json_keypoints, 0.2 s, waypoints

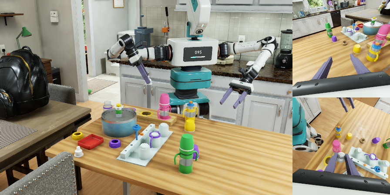R 363 -394 271, 16 47 -87, 94 -33 0, 32. L 544 27 156, 40 -75 -53, -88 -47 0, 75. Base. Camera 1866 -760 715, -92 22 -33, 23 97 0
{"right": {"points": [343.7, -449.5, 375.2, 339.0, -385.1, 270.8, 387.9, -402.1, 270.9]}, "left": {"points": [495.8, 117.2, 219.3, 501.8, 5.1, 155.7, 585.6, 49.9, 155.6]}, "base": [0.0, 0.0, 0.000]}

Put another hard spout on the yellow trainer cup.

{"right": {"points": [362.2, -394.4, 372.6, 356.4, -330.9, 268.7, 398.5, -341.5, 268.9]}, "left": {"points": [495.8, 117.1, 219.5, 501.7, 4.9, 155.9, 585.6, 49.7, 155.8]}, "base": [0.1, 0.0, 0.000]}
